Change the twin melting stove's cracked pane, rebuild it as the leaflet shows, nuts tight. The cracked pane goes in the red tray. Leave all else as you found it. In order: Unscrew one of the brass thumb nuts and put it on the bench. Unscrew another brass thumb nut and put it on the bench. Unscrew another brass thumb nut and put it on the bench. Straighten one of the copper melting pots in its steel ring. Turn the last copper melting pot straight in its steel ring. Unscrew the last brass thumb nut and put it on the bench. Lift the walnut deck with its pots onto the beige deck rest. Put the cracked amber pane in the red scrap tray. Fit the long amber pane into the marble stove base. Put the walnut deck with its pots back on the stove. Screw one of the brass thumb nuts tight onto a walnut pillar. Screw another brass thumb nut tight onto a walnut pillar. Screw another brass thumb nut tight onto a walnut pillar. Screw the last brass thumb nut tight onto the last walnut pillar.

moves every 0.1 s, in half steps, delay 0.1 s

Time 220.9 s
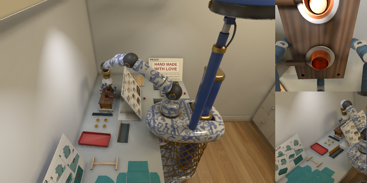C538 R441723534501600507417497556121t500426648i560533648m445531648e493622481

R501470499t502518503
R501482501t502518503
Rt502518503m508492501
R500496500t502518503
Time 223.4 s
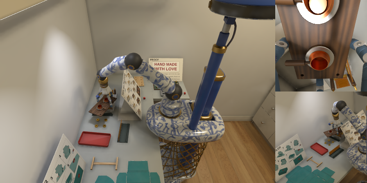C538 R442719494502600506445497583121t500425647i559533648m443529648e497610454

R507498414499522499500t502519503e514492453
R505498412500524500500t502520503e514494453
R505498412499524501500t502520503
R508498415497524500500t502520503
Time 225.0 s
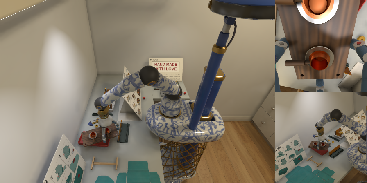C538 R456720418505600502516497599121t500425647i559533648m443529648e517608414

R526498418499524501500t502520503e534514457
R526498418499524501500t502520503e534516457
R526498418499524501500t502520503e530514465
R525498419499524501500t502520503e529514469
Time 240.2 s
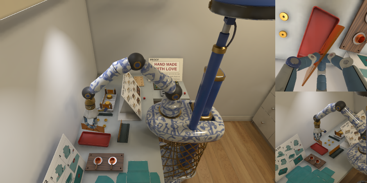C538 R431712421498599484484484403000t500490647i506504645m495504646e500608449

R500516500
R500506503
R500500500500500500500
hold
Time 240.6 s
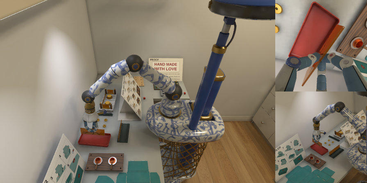C538 R431716419498599483492483402000t500490647i506504645m495504646e498610449

R500500500497500500500
R500512500490500501500
R500526500480500502500
R500536503472500501500
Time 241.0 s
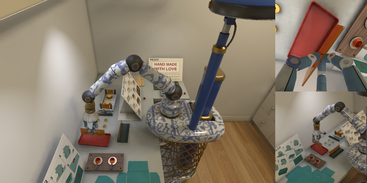C538 R431717419498598480492480402000t500490647i506504645m495504646e497611451

R501542501467502502500
R501544501466502504500
R500542500469500504500
R499538501479500503500
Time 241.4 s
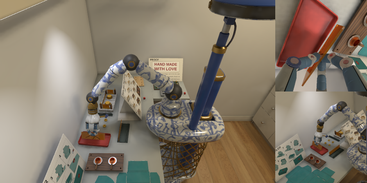C538 R431726419497591459492459409000t500490647i506504645m495504646e493617464

R500536500
R500534500
R500530500
R501524501e490514495
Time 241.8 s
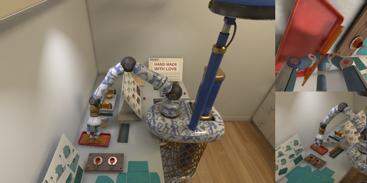C538 R431735418496587450493450414000t500490647i506504645m495504646e489624471

R500516500
R500508500
hold
hold
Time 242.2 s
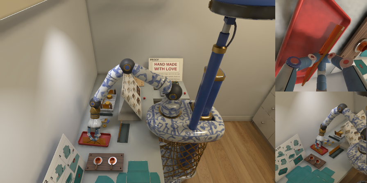C538 R431739418496587450493450414000t500490647i506504645m495504646e488627470

hold
Rt500508496i491494495m509494494
Rt500499500i499500500m501500500
Ri501500500m499500500
Rt500499500i501501500m499501500
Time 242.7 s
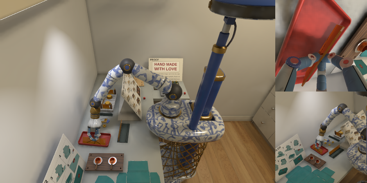C538 R431739418495587450493450414002t500489647i506505645m494505646e488627470

Rt500499499i502501499m498501499
Rt500498499i502501499m498501499
Rt500494499i506503500m493504500
Ri506503501m493503500
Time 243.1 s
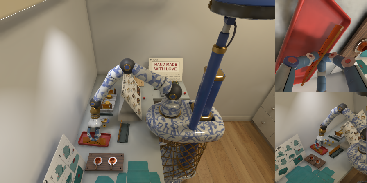C538 R431739418495587450493450414007t500486647i508506645m492506646e488627470

Ri506502502
hold
R501500501m498500501
R501500507t500501500
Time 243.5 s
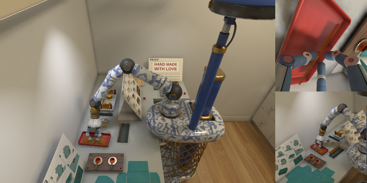C538 R431739419495587450493450414019t500481646i515508647m486509646e488627470

R501496513t500495500i506504500m494503500
R502492514t500494500
R503478519t500495500m495503500
R503456527
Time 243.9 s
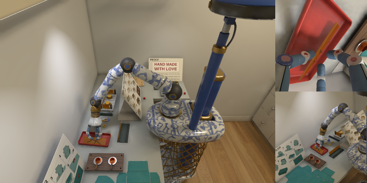C538 R432737421495587450493450414030t500476646i519511647m481511646e488626472

R501442534
R504440534i501500500
R502448530
R502464520
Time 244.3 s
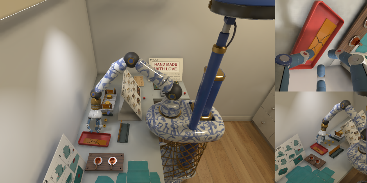C538 R432725428495587451493450413033t500475647i521512647m479512647e494618475

R501480513
hold
hold
hold
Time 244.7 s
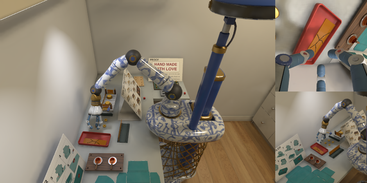C538 R432721431495587450493450414033t500475647i521512647m479512647e496615476

hold
R500480500500504500500
R503464500503510497500
R521462503510532494500
R542466505518558490500
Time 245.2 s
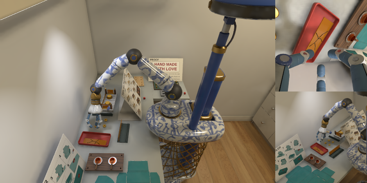C538 R432717431494587451489451413033t500475647i521512647m479512647e498612475

R566478511522574483500
R584492516523582477500
R589498520521586476500
R591498518521586473500
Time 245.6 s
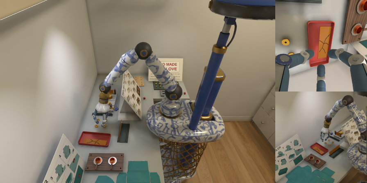C538 R446713434484594470441467426033t500475647i521512647m479512647e512597461

R590498517521584473500
R581502516521580476500
R563508514518568478500
R543514510512554481500
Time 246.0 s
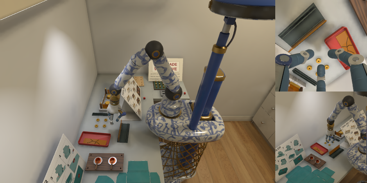C538 R465713438490599493404489475033t500475647i521512647m479512647e525590447

R524520506506536486500
R507518502503522492500
R500510500502510496500
hold
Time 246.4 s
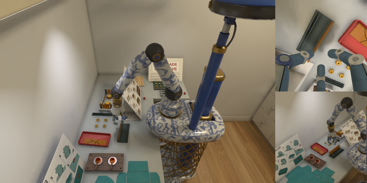C538 R471716439499600500400499505033t500475647i521512647m479512647e524591442

hold
R500500500500500500500
R500504500
R500520500
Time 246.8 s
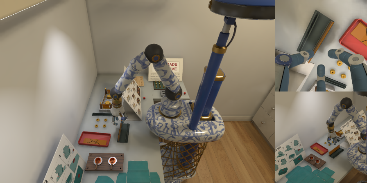C538 R471717439500600500400500506033t500475647i521512647m479512647e523592442

R501540499
R503556497
R503562497
R503554497500498500500
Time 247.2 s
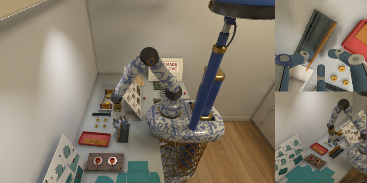C538 R472727439500600500400500506033t500475647i521512647m479512647e517595440

R503542500
R503532500
R500524500
R500512500
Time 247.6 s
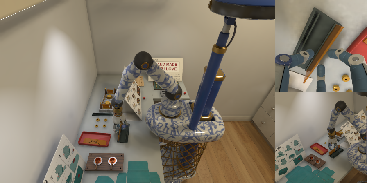C538 R472736439500600500400500505033t500475647i521512647m479512647e510601439

R500504500
hold
hold
Rt500503500i497499500m502499500
Rt500505500i495498500m504498500
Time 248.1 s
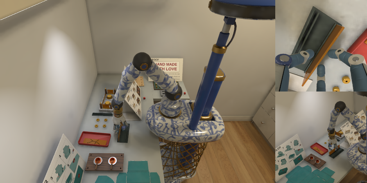C538 R472737439500600500400500505033t500475647i521512647m479512647e509602439

hold
Rt500505500i496497500m504498500
Rt500505500i496497500m504497500
Rt500505500i496497500m504497500
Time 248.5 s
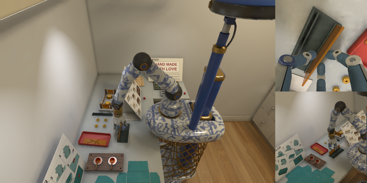C538 R472737439500600500400500505022t500481647i516510647m483510647e509602439

Rt500505500i495497500m505497500
Rt500505500i495497500m505498500
Rt500505500i495497500m505498500
Rt500505500i495497500m505497500
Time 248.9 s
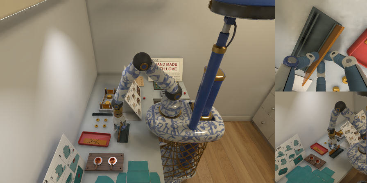C538 R472737439500600500400500505010t500487647i511506647m488507647e509602439

Rt500501500i495497500m505497500
Rt500499499i494496499m501499499
Rt500505498i495496497m505497497
Rt500512494i489493492m511493492
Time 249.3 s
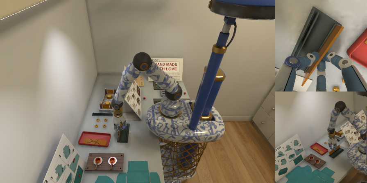C538 R472737439500600500400500505005t500487647i507505648m492505647e509602439

Rt500518491i482489486m518489487
Rt500517490i481488484m519488486
Rt500516491i482488485
Ri482488486m517489487
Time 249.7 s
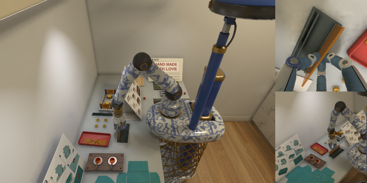C538 R472737439500600500400500505000t500490646i505504646m494505645e509602439

Rm517489488
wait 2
R500486500
R500472500
R501454501
R499440501
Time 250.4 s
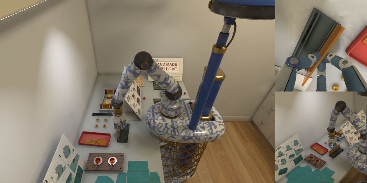C538 R472734439500600500400500505000t500490646i505504646m494505645e511600439

R500428500
R500426500
R500444500
R499464501
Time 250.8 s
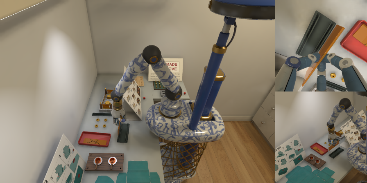C538 R472719439500600500400500505000t500490646i505504646m494505645e522592441

R499482501
hold
hold
hold
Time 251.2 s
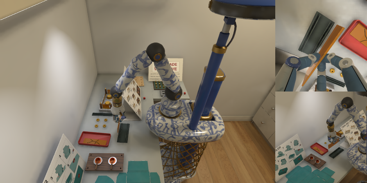C538 R472714439500600500400500505000t500490646i505504646m494505645e525590442

hold
R487486506
R468476515
R440482529499500499500e472514498
R417492542e446530500
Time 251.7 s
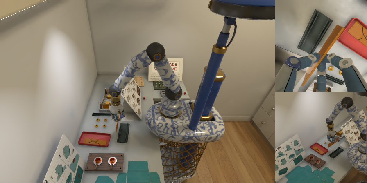C538 R468712440500600500400500505000t500490646i505504646m494505645e525590443

R408500550500500497500
R414500560
R432500574
R451500589
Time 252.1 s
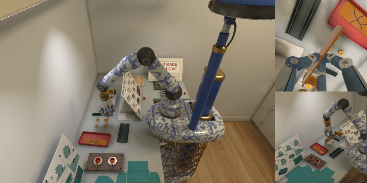C538 R450711451503600500400503505000t500490646i505504646m494505645e512598445

R464500598
R471500603500500500500
R475500602
R475500602
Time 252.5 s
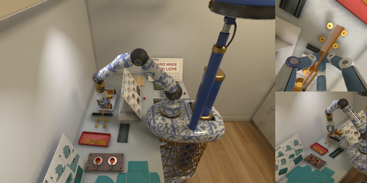C538 R441711472503600499400503505000t500490646i505504646m494505645e504603454

R475498602
R474498603500500500500
R473500602
R474502600
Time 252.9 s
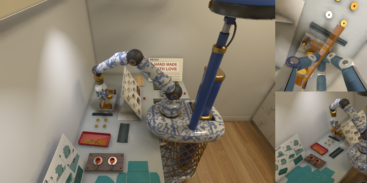C538 R435711495504600499400504505000t500490646i505504646m494505645e498610465

R476500593501500499500
R479500582
R485500559
R492500536
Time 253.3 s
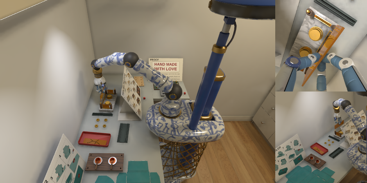C538 R430711516505600499400505505000t500490646i505504646m494505645e493620477

R496498517
hold
hold
hold
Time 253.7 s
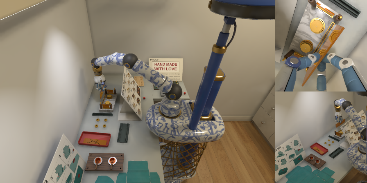C538 R429711521505600500400505505000t500490646i505504646m494505645e492623481

R499522501508500501500
R497548500514500498500
R497562497
R497562500504500499500
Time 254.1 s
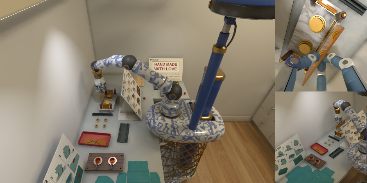C538 R429718521506600505400505505000t500490646i505504646m494505645e490625479

R500550503
R500536500501500501500
R501524499
R501518499
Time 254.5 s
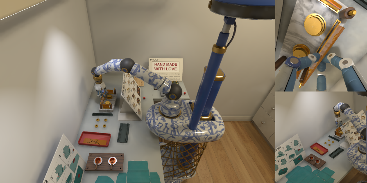C538 R428728521506600507400505505000t500490646i505504646m494505645e488630479

R501510499
R504504499
R506500498
hold
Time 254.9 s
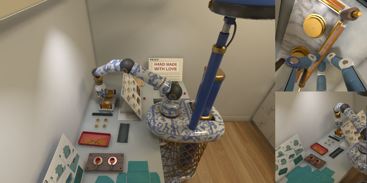C538 R429731521505600507400505505000t500490646i505505646m494505645e487631479

Rt500516491
R499500496
R499500493
R499498490
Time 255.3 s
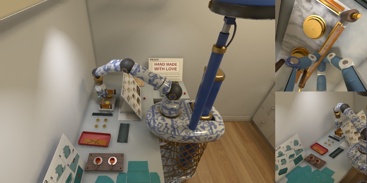C538 R429731520505600507400505505000t500490646i505505646m494505645e487631478

R499500496497500500500
R500504500493500501500m518489487
R500506503492500499500
R500506503493500501500
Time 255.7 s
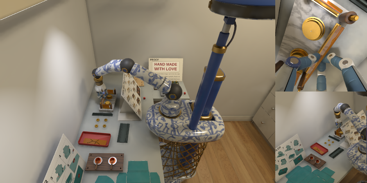C538 R429731520505600504400505505000t500490646i505505646m494505645e488631479

R500506503496500501500
R500504503497500500500
hold
R501500501
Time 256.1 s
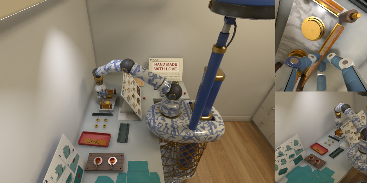C538 R429732520505600501400505505000t500490646i505504646m494505645e488633482

hold
hold
Rm517489488
Rt500509494i490493491m510493492
Rt500497499i503501498m497501499
